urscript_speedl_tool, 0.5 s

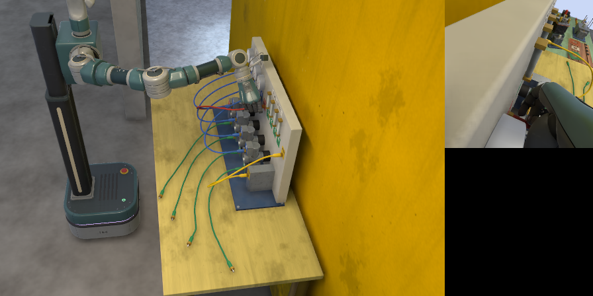R 199 1065 1386, 35 92 16, 18 10 -98, 7, tips 18 31 106, 18 63 108, 6 44 74, -10 40 66, -21 39 59. Base. Camera 1295, 3 68 73, 100 -5 0

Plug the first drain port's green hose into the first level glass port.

speedl(in_tool([-0.045, -0.006, -0.073, -0.02, 0.01, 0.06]), a=5)
rq_move(236)
set_thumb([0.000, 0.000, 0.000])
set_index([0.000, 0.000, 0.000])
set_middle([0.000, 0.000, 0.000])
set_ring([0.000, 0.000, 0.000])
set_little([0.000, 0.000, 0.000])
set_base([0.000, 0.000, 0.000])
